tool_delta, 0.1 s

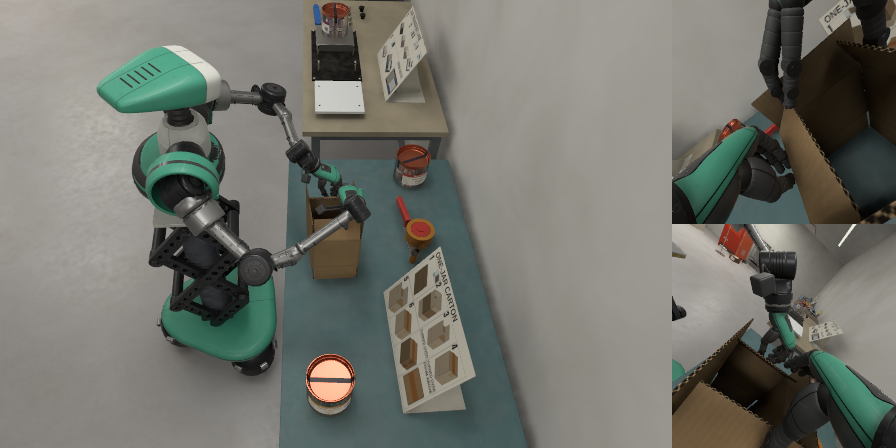R 70 1155 1028, -2 97 24, -10 -25 96, 96, tips 15 -19 120, 21 104 125, 4 106 126, -13 107 122, -29 105 102. L 24 1224 1151, 1 100 -1, -99 1 -10, 6, tips 15 -36 124, 20 -57 125, 4 -57 125, -13 -58 122, -27 -60 109. Base. Camera 2209, 3 77 64, 100 -4 0

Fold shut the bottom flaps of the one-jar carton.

R501509528510500500496t501510504i500502500m500500500r500500500l500499501 L501500500500500500501t500500500i500499500m500500500l500500500 B500500500
